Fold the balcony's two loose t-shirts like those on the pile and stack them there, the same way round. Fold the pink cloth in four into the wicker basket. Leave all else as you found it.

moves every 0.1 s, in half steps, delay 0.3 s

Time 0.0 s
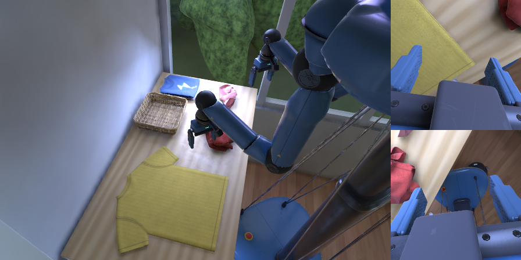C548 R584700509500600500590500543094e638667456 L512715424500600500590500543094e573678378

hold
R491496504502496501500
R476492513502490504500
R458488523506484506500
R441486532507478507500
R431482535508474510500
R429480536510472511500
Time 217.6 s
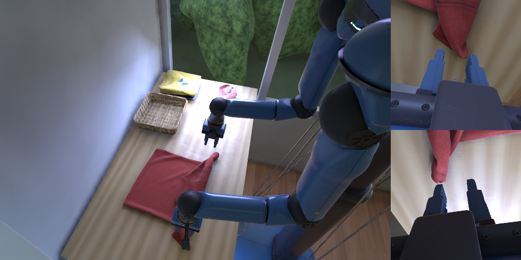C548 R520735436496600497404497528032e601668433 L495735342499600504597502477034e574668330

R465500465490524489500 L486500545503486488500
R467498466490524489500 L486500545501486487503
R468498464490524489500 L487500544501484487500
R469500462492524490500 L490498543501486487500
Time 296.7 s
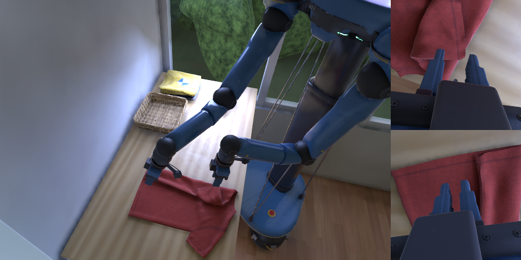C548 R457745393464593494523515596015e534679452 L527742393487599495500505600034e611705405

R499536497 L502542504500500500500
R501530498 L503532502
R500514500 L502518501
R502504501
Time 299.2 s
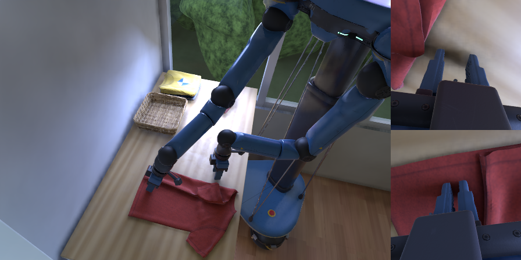C548 R456756392463592492521517596011e531674449 L530757410491599490491509599034e614705410

L502466497503522499500
L503458495503528499500
L502462492504530500500
L502472489503530499500
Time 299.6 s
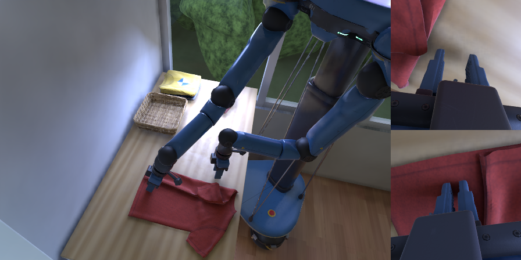C548 R456756392463592492521517596011e531674449 L530753410490599492498508600034e615706409

L500480488500530500500
L499486486498530499500
L501490484499528497500
L500490481498528499500
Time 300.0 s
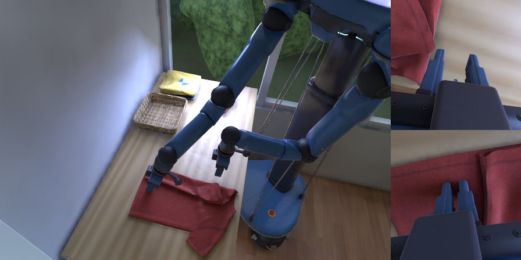C548 R456756392463592492521517596011e531674449 L531745408489599496524506597034e615706408

L501490479498530499500
L499492478498530499497
L497494477498530499500
L499494476497530498497
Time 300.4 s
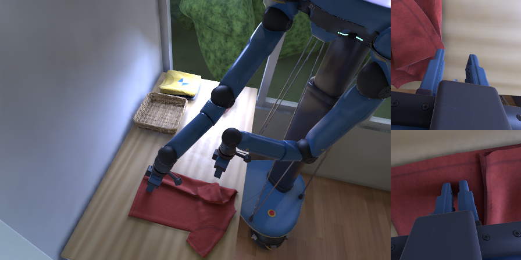C548 R456756392463592492521517596011e531674449 L531743404489599498545507589034e615706407

L499494476497530498500
L499496476498530499500
L497498477498530499500
L496498479498530499500
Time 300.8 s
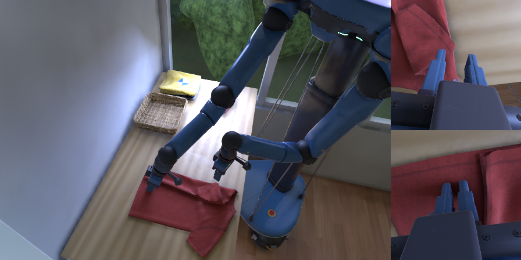C548 R456756392463592492521517596011e531674449 L531742398490599499565508576031e613705406

L496498479498530499500
L498500480498528496500
L498504480498528496500
L496508479497530498500
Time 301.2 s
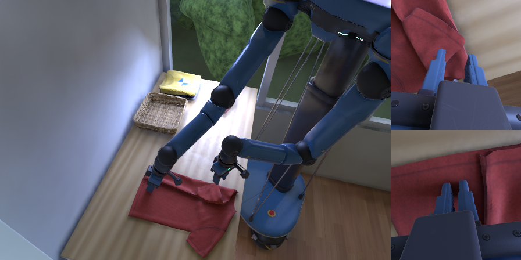C548 R456756392463592492521517596011e531674449 L530741394490600500579508561031e612705405

L496514479497530498500
L496518479498530496500
L496522483498528496500
L498526487497528498500
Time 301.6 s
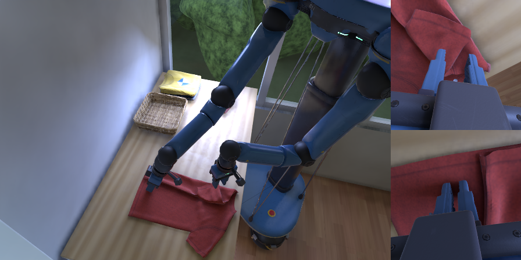C548 R456756392463592492521517596011e531674449 L530743390492600500591507541031e611704403

L500534493497522498500
L499542497498514499500
L500542500
L501536498
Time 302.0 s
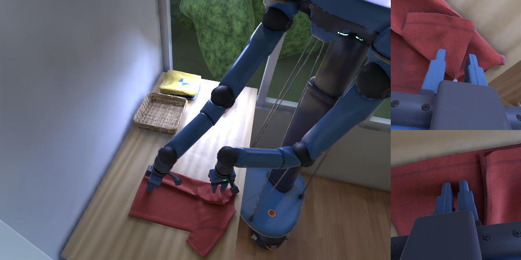C548 R456756392463592492521517596011e531674449 L529749386495600499598505519031e609704402

L500520500
L500506500500500500497
hold
hold
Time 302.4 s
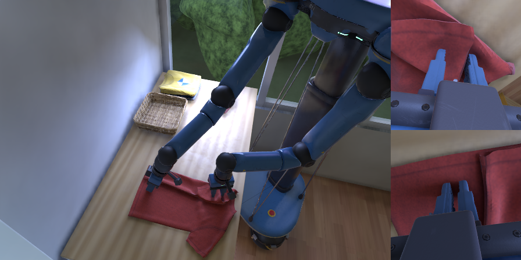C548 R456756392463592492521517596011e531674449 L529757386495600499598505517031e610704402

hold
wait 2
L498500499500500500497
L496500500500500500490
L496502500
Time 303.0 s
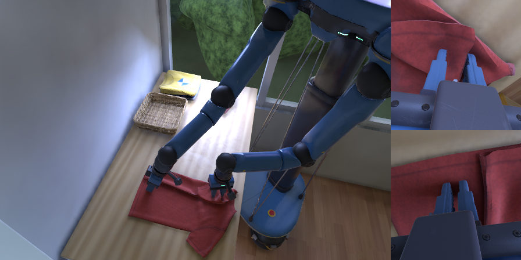C548 R456756392463592492521517596011e531674449 L529757386495600499599505517028e610704402

L496502500500500500497
L496500500
L496502500500500500495
L494502499
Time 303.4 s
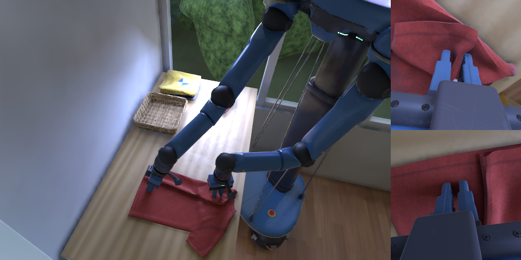C548 R456756392463592492521517596011e531674449 L529757386495600499598505517015e610704402

L494502499500500500497
hold
L496502500
L494502499
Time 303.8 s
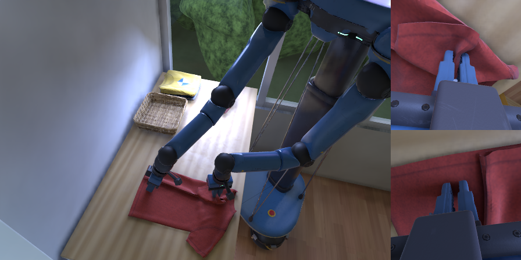C548 R456756392463592492521517596011e531674449 L528757386495600499598505517010e609704402

L494502499500500500495
hold
hold
hold
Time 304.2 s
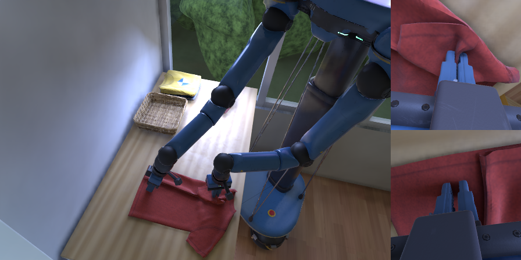C548 R456756392463592492521517596011e531674449 L527757386495600499598505517006e608703402

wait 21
L499492502502500501500
L500482507504500505500
L502472513506500509500
L503464518507500511500
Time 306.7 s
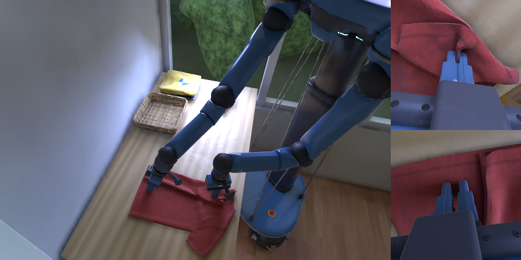C548 R456756392463592492521517596011e531674449 L527757386495600499598505517004e608703402

L503464523505500510500
L504466524504500509500
L508468529502500508500
L509472531502500508500
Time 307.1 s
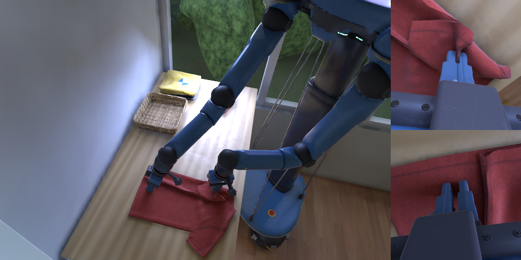C548 R456756392463592492521517596011e531674449 L527749390487599504598512517004e612705403

L508478526503500507500
L507486519502500504500
L503492511
hold
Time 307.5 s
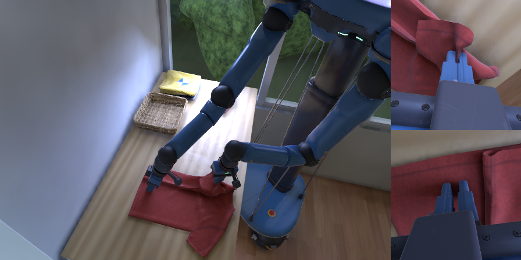C548 R456756392463592492521517596011e531674449 L529743395482598505597517517004e615706404

hold
hold
hold
L500502500
L502508508
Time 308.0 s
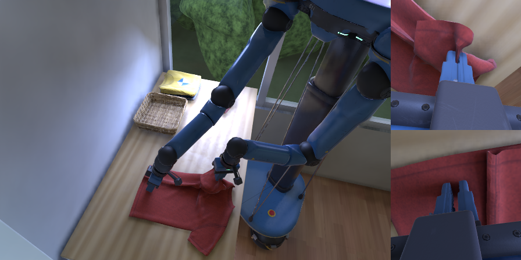C548 R456756392463592492521517596011e531674449 L529742397481598506597518517004e617706405

L506516518499500497500
L506524520497500493500
L505532519496500491500
L503538511497500489500
L502540501497500489500
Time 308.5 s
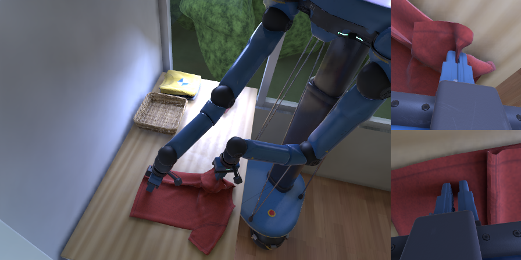C548 R456756392463592492521517596011e531674449 L530745400483598504597516517004e617706406

L500534496498500492500
L498524492499500494500
L500512493
L499504497
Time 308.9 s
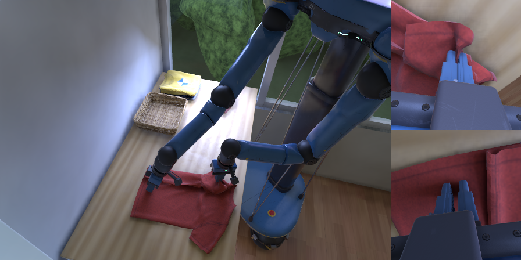C548 R456756392463592492521517596011e531674449 L531753401491600502598508517004e615706406

hold
hold
L502504501499500494500
L502508501498500492511
hold
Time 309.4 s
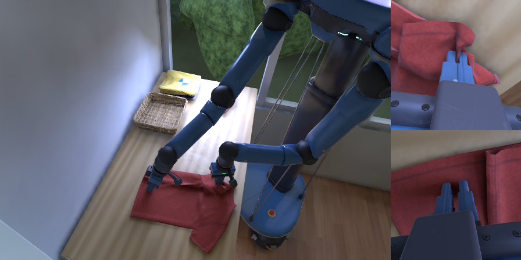C548 R456756392463592492521517596011e531674449 L531755400492600502598508517004e614705406

hold
hold
hold
hold
